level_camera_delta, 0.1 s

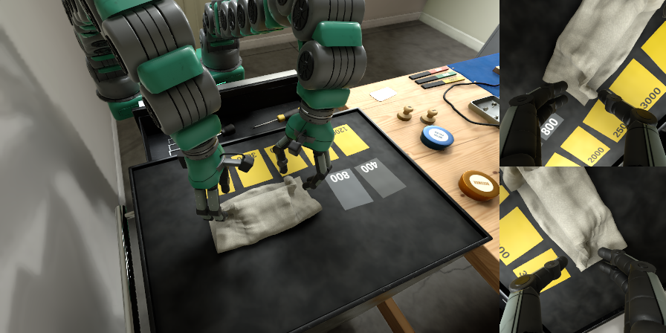R -47 454 283, 16 99 -5, -17 -2 -98, 44, tips 0 -31 146, 12 30 147, -12 30 146. L 112 454 350, -8 99 -15, -82 2 58, 44, tips 0 31 145, 12 -30 146, -12 -30 146. Camera 1474, 2 77 63, 100 -2 0

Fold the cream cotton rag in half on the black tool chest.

R498495502500500500501t500500500i500501500m500500500 L500495504500500500501t500500500i500499500m500500500
